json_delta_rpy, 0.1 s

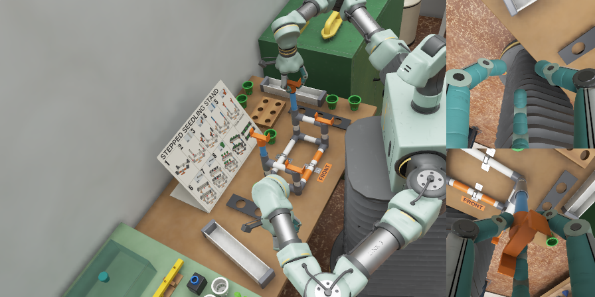R 387 -315 284, 0 1 -100, -44 -90 -1, 24, tips 0 -18 147, 18 10 146, -19 11 146. L 413 239 200, -2 0 -100, 80 -60 -2, 40, tips 0 28 146, 24 -14 147, -24 -14 147. Base. Camera 287 826 1329, 23 -62 -75, -97 -12 -20

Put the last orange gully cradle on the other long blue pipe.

{"right": {"position": {"x": 0.4, "y": -0.6, "z": -3.8}, "grip": 0.07}}
